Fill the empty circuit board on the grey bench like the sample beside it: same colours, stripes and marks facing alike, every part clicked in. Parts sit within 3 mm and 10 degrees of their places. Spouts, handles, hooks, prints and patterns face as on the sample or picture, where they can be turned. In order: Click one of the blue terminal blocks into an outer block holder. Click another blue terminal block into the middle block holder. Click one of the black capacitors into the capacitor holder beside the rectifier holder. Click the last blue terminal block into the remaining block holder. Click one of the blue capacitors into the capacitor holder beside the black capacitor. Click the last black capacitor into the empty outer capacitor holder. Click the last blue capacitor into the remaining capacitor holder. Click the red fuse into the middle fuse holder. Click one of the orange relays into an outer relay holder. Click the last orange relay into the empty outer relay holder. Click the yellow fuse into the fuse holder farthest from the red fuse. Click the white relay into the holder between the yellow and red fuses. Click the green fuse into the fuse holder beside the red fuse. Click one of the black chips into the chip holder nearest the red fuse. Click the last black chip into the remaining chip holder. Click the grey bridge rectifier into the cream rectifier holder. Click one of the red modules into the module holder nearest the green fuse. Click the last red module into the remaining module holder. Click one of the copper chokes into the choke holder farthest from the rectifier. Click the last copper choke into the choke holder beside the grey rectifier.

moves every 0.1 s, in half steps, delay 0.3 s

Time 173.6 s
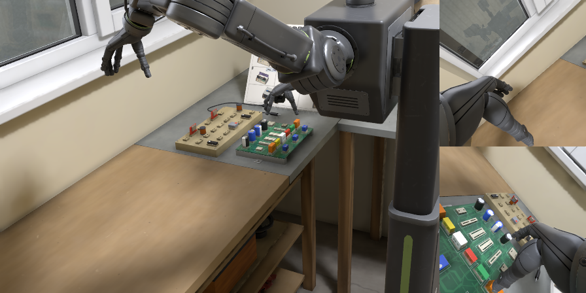C527 R539680663500600500404500527080t512490603i520587605m505589605r492534556l483533550e624596670 L444598549500600500586500450080t513510603i518411604m503410605r489410602l476412586e494547468

R460502536504444498500t500513500i500491499m500488500
R451502546506432499500t500512500i500489500m500488500e437488520
R443500553508430503500t500512500i500488500m500488500e427486520
R441498556509430504500t500512500i500488500m500488500e428500516
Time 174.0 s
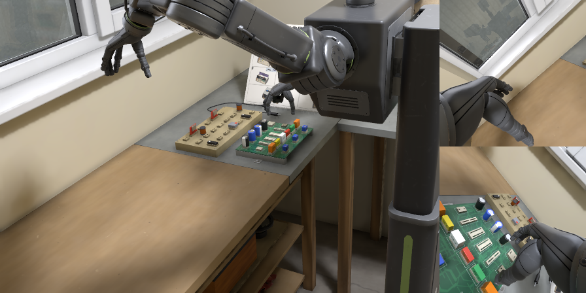C527 R537680665500600501402500520064t513500605i520576606m505577605r492534556l483533550e623596670 L444598549500600500586500450080t513510603i518411604m503410605r489410602l476412586e494547468

R439498560508424506500t500510500i500495500m500494500e430524510
R437498559508418506500t500503500i500494500m500496500e417540508
R433498558504412508500t500503500
R431500557505410511500t500503499i500497499m500496499
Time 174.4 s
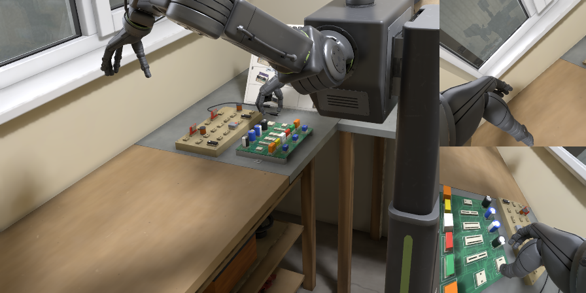C527 R529681673501600504401502483035t513515605i520563606m505562606r492534556l483533550e613595673 L444598549500600500586500450080t513510603i518411604m503410605r489410602l476412586e494547468

R431508557503412510500t501512497i500494499m500493498r499500498l500500498
R437518551503420510500t500501500i500499500m500500499r499500500l499500500
R455526537504440508500i500501501m500502501
R472528522504460505500r500500501l500500501
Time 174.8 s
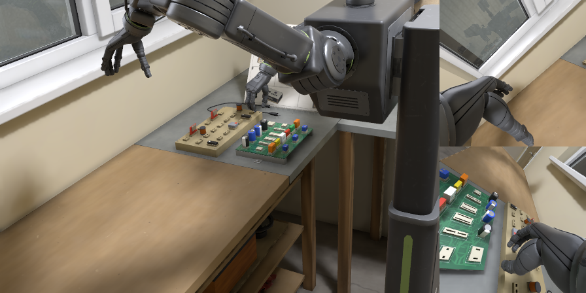C527 R519681684497600507419501441024t513521604i520557605m505557605r492534556l483533550e599601674 L444598549500600500586500450080t513510603i518411604m503410605r489410602l476412586e494547468

R490520510i500501500
hold
hold
hold
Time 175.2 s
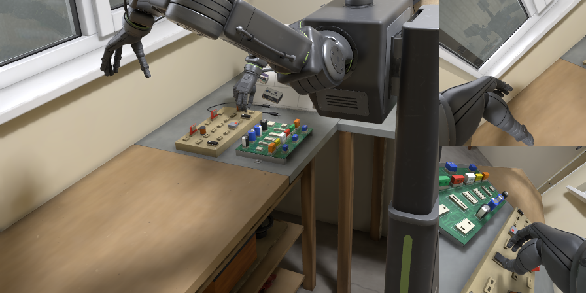C527 R510685691490599506446499416022t513522604i520557606m505557605r491534555l482533550e579610670 L443598549500600500586500450080t513510603i518411604m503410605r489410602l476412586e494547468

R501500498500500500500
hold
R501498498
hold
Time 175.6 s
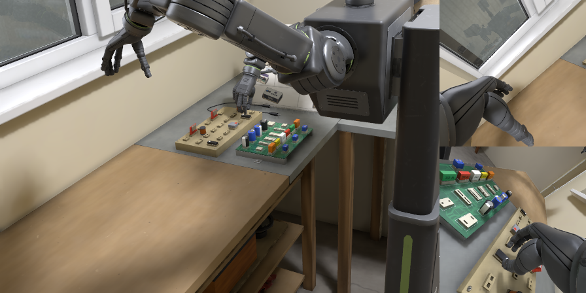C527 R510686691489599506449500414022t512522604i520557605m505557606r491534555l482533550e577612669 L444598549500600500586500450080t513510603i518411604m503410605r489410602l476412586e494547468

R503500500
R501506498500498500500
R501516498
R500522497
R501526498
R501522498
